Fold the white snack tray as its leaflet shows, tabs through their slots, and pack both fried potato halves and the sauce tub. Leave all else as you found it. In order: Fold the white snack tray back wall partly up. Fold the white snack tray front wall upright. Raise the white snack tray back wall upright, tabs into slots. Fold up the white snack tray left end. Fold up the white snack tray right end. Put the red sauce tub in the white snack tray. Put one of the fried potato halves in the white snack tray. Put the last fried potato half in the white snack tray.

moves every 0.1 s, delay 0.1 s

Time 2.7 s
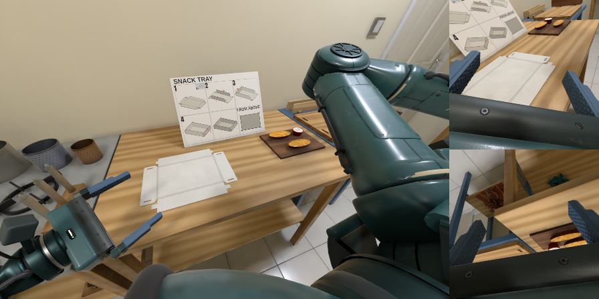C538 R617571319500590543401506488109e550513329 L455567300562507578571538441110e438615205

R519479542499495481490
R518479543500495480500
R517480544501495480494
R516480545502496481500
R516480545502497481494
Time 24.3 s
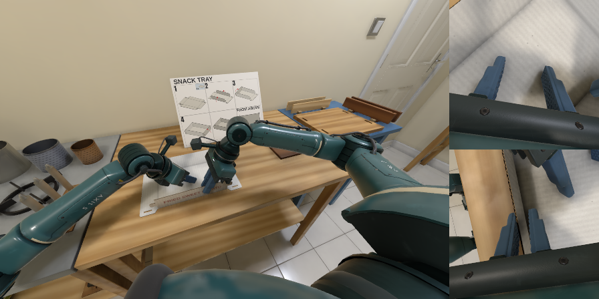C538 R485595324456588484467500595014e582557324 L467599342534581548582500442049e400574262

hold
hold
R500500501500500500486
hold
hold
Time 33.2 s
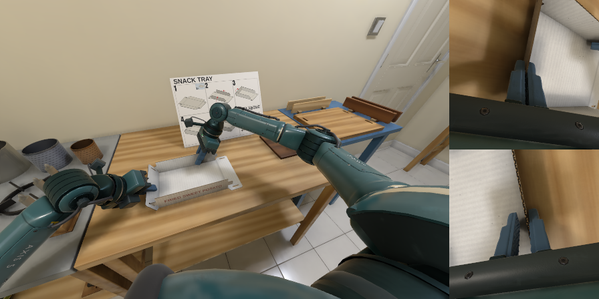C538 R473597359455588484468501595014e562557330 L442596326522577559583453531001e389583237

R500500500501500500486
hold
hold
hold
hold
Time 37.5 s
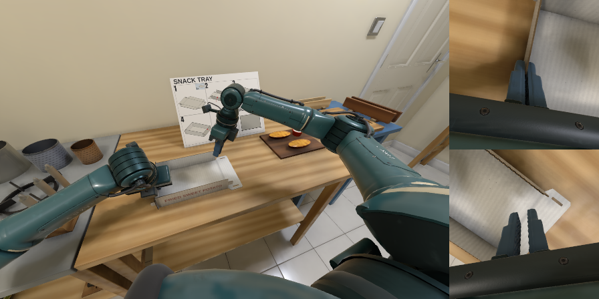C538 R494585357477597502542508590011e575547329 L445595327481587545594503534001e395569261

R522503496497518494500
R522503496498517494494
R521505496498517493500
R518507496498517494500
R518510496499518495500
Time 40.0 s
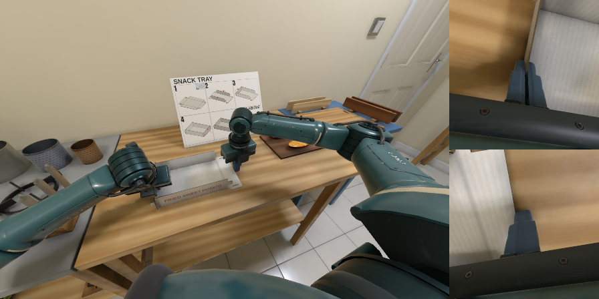C538 R512601352498599513591496541000e584550325 L444595327481587545594503534001e395569261

R496494499517503509500
R496493498517505508500
R495491497515506507500
R494490497511504505500
R493490497506502503500
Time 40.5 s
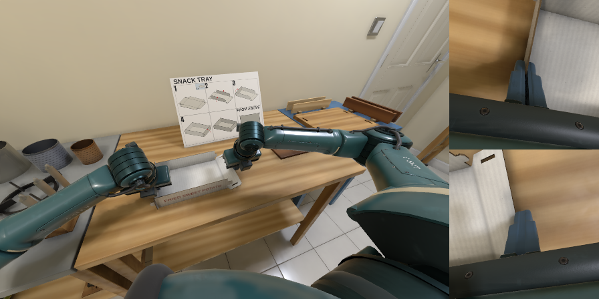C538 R511597351489590542595497532000e591551321 L444595327481587545594503535002e395569261

R492490497
R491489497500499501500
R488490496
R486491495e487494508
R486494495e489497507
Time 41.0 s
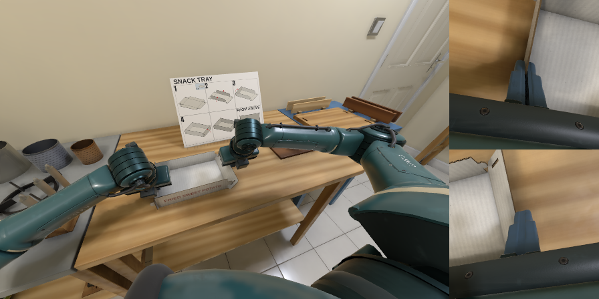C538 R507592350488588545595497531000e589550322 L444595327480587545594503535002e395569261

R488498496e488499506
R489500497e490501505
R488499496
R489499497
R491499497
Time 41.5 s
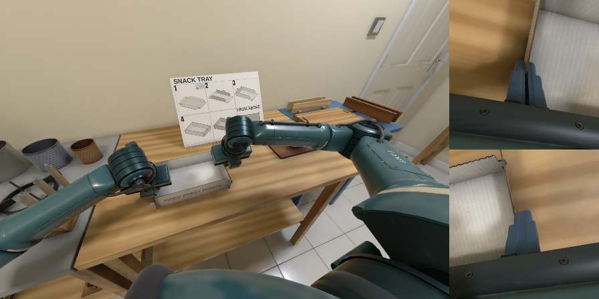C538 R501590348487588545595497532000e583549326 L444595327481587545594503535002e395569261

R494499499
hold
hold
R498499499
R500498500 L502503499499500501521
R508494502 Le501496503
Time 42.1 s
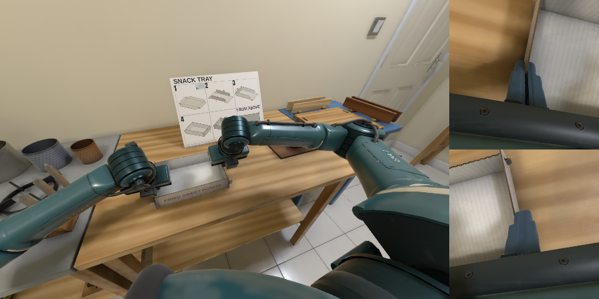C538 R500590348488588545595497531000e581549326 L444595327480587545594503535002e395569261

R518490507500500500510
R532490516500504500508 Le498491503
R541493524500508501516
R545496529500512501500 Le499493502
R546498530500513500519
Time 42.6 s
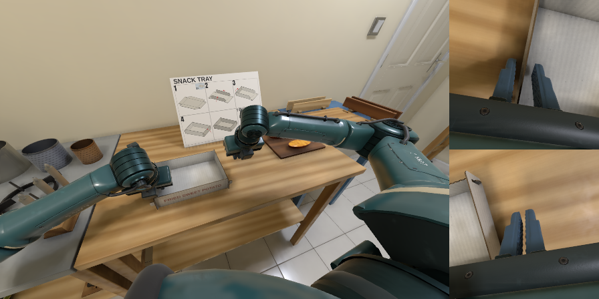C538 R514586355490588546597498524010e591547321 L445595327480587544594504535023e395566262

R546499531500514500500
R546499532500514500511 L500498500500500500504
R546499532501514500500 L500489500e498488504
R546499531501514500510 L499477500500500500510e496477507
R547499531500514500500 L497465499e493466507
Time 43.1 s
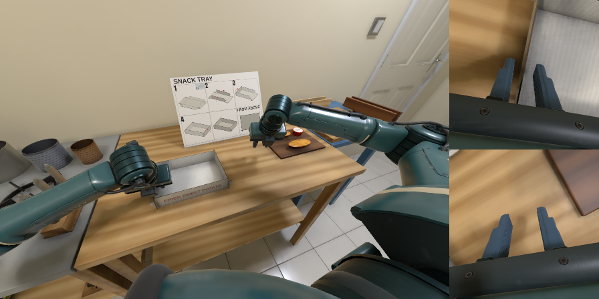C538 R538585372502588547600499499039e603544313 L445592327480587545594504535031e394564263

R546499531500514500510 L493459497500502500510e489462502
R545499531500514500500 L483463492502508500500
R545499531500514500510 L474471487504514499510
R545498530501514500500 L468476484505517498500
R545499530501514500510e500496500 L467478483506518498506
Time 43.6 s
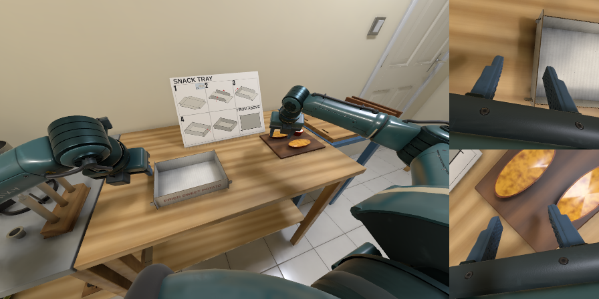C538 R563585388513589545596499474062e607543310 L436574322487585550598502522054e385549258

R545499531501514500500 L471481485505515499500
R544499530500513500506 L477485488504512500500
R538500526500511500500 L488492494
R530499521501509500500
R517499512501506500500 L500500500
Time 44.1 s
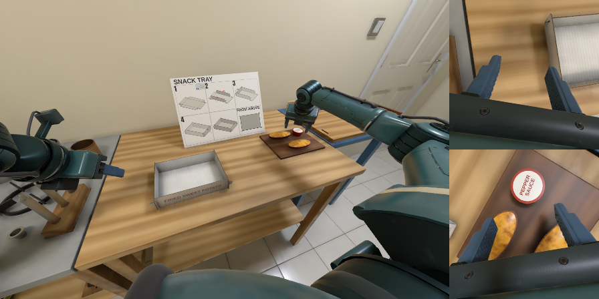C538 R585585403522589541588500452077e604543312 L425567316499582558600501501060e373547237

L500501500500500500500
hold
hold
R505505507500500500496
R509510514500500500494
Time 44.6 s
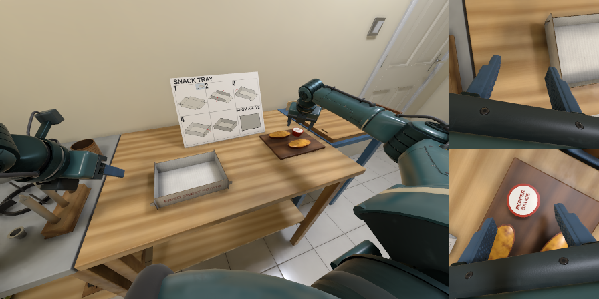C538 R588585405524588541586500449077e603543313 L425567316499582558600501501060e373547237

R510516516
R507520512
R505522507
R502520504
R501512502
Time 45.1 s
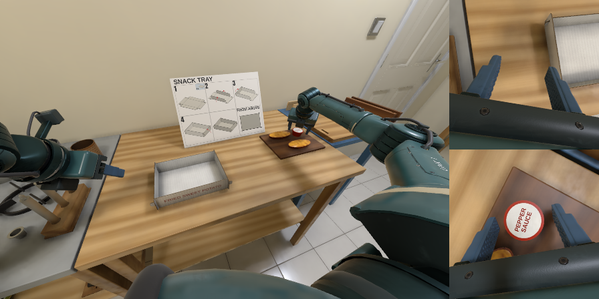C538 R592594411524588540586500449071e598546317 L425567316499582558600501501060e373547237

hold
hold
hold
R500500500500500500474
hold
hold
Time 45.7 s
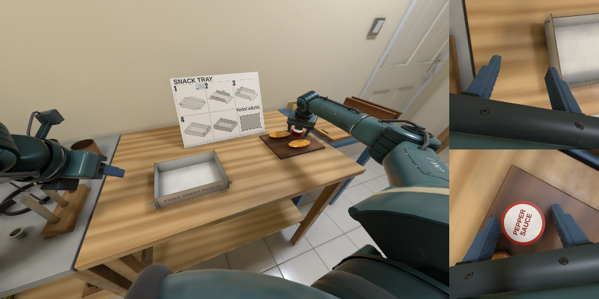C538 R592596412524588541586500449064e598547317 L425567316499582558600501501060e373547237

hold
hold
hold
R500500500500500500494
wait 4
R500489500
R499476499
R494462497500499500500
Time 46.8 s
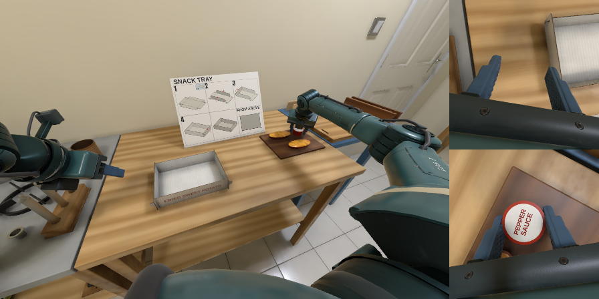C538 R592593412524588541586500449050e598547317 L425567316499582558600501501060e373547237

R487458494500498500500e503485499
R473469487500493500500e506488497
R460485480500489500500
R453497476499487500500
R451501476499487500500
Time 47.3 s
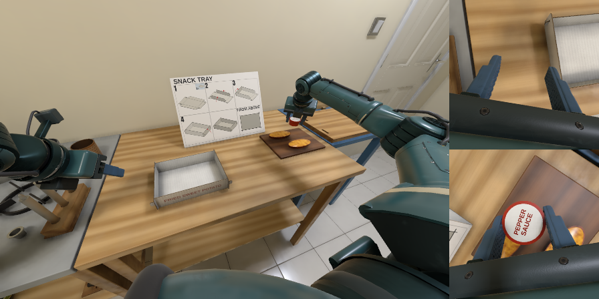C538 R579578405519588544591500460050e601541315 L425567316499582558600501501060e373547237

R450502476500487500500
R450502476500487500500
R450503475499487501500
R450503475499487501500e493499506
R450502475500487500500
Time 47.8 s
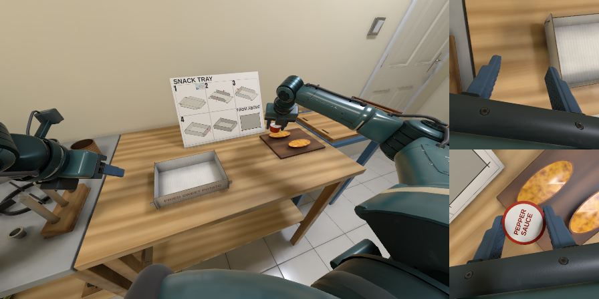C538 R553579392508588546598500482050e601543315 L425567316499582558600501501060e373547237

R450501476500487500500
R451502476500487500500
R451502475500487500500
R451502475500487501500
R450501475499487501500e480500513
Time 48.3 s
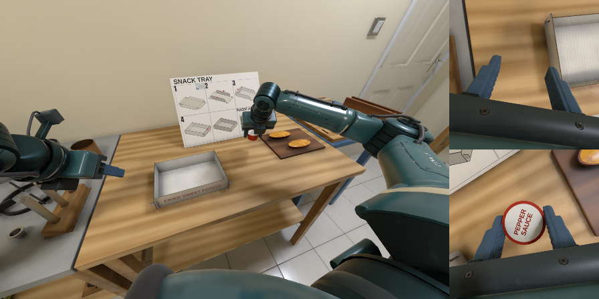C538 R526580379498588547600499506050e595544319 L425567316499582558600501501060e373547237

R451501475499487500500
R451501475500487500500
R451502475500488500500
R451502475500488500500
R451502475500487500500
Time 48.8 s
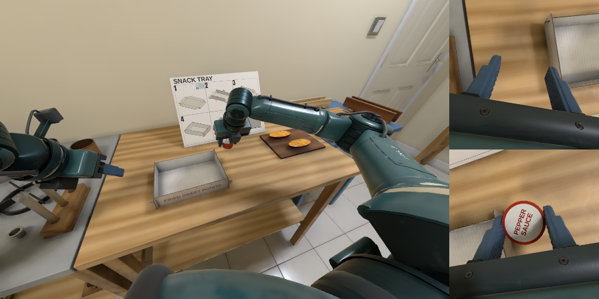C538 R500581366487588545596500528050e582545327 L425566316499582558600501501060e373547237

R451501475500487501500e468501510
R451501475500487501500e465499509
R452501476500488500500e463499508
R457502478500489500500
R465501482500491501500
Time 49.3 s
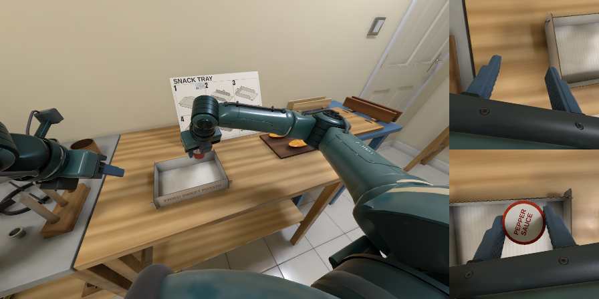C538 R475582353477588541587499550050e563546332 L425566316499582558600501501060e373547237

R481500490500494501500 L500499500
R494500496
hold
hold
R500508500
R500517500
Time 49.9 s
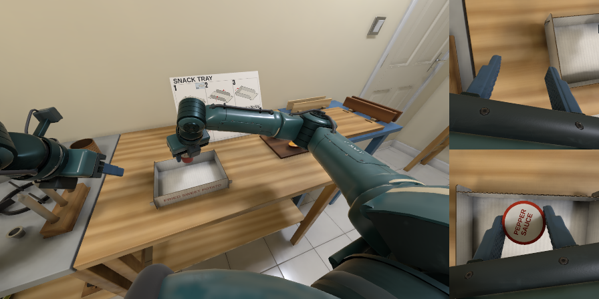C538 R468582349474588539583500556050e556546333 L425566316499582558600501501060e373547237

R500525500
R500528500
R500524500
R500518500
R500515500
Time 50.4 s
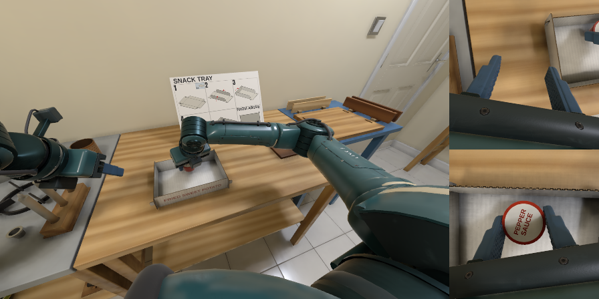C538 R467593349474588539583500556050e556552332 L425566316499582558600501501060e373547237

R500513500
hold
R500502500
hold
hold
R500501500500500500513
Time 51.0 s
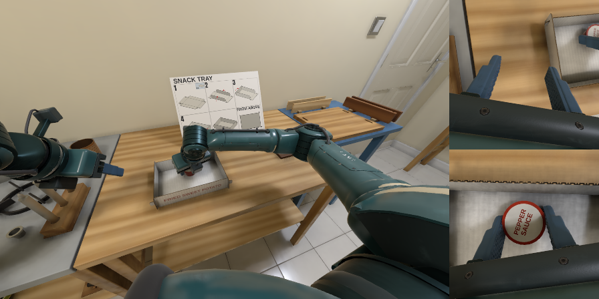C538 R467598349474588539583500556050e557555331 L425566316499582558600501501060e373547237

hold
hold
hold
R500493500
R500482500e499488502
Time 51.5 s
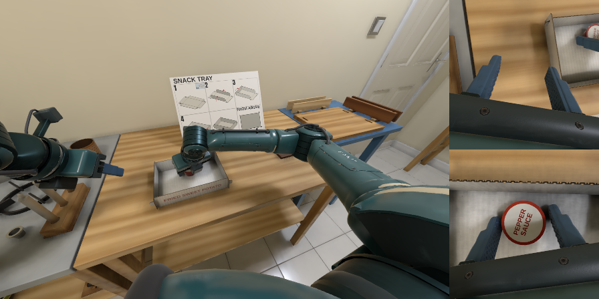C538 R468599349474588539583500556063e557555331 L425566316499582558600501501060e373547237

R501468501e498482503
R502459501e499477504
R506461503500503500500e500480503
R512471508500508500500
R520484513499512500500
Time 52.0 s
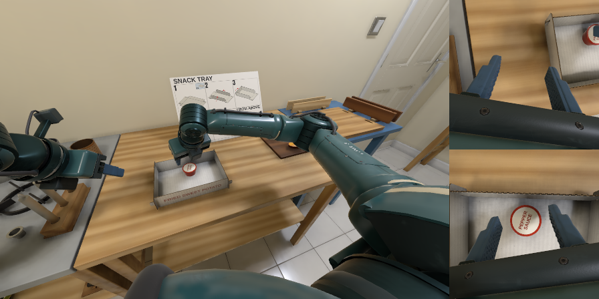C538 R469583350474588540584500554063e557547332 L425567316499582558600501501060e373547237

R527495517500516500500
R531500519500519499503
R532502520500519499500
R533502520500519500500
R534503520500519500500
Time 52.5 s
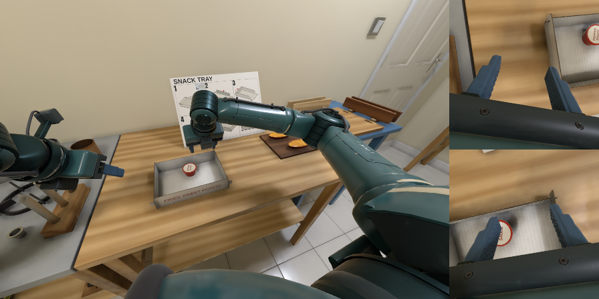C538 R482579358487588545596500528066e563545332 L425567316499582558600501501060e373547237

R533502519500519500500e515498497
R532502519500519500500e514498497
R533502519500520500500e513498497
R533503519500520500503
R533502519500519499500
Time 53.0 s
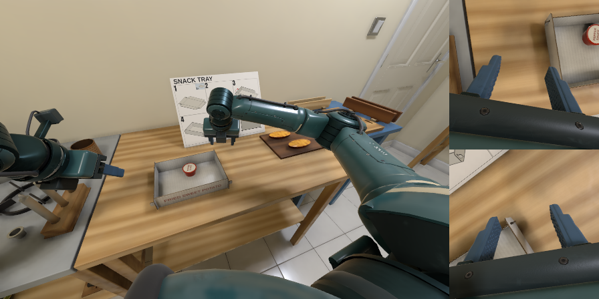C538 R500580368503588547600500493066e571545330 L425567316499582558600501501060e373547237

R533502518500519499500
R532502518500519500500
R532502518500519500500
R533502519500519500500
R533502518500519500500
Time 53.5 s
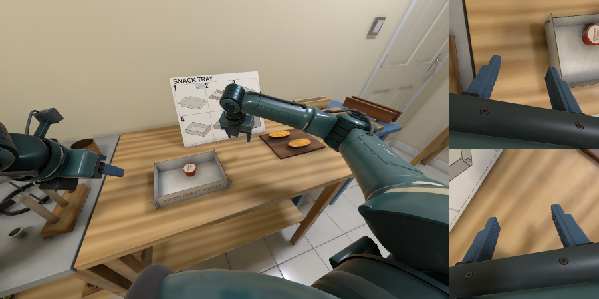C538 R517581378519588543591500459069e576545329 L425566316499582558600501501060e373547237

R532502518500519500503e504496499
R532502517500519499500
R532502517500519499500
R532503517500519500500
R532502518501519500500
